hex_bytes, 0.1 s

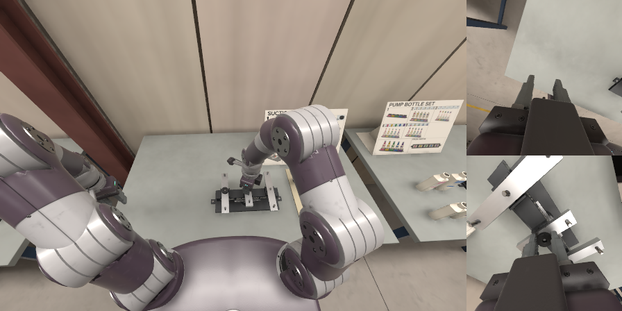R 65 659 349, -1 100 -1, -39 -1 -92, 29. L -429 594 259, 0 100 -1, 94 0 34, 40. Base. Camera 783, 0 78 63, 100 0 0

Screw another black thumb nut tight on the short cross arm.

80080180080B7FEA5BC7A800800800800800800921800800800
